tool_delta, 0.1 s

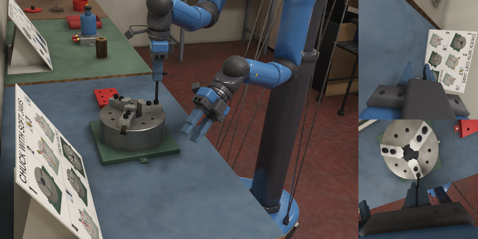R -41 462 1104, 0 100 0, -16 0 99, 7. L 65 519 858, -52 64 -56, -67 -72 -19, 30. Base. Camera 685, 3 49 87, 100 -6 0

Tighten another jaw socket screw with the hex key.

R500500501500500488493 L500500500 B500500500
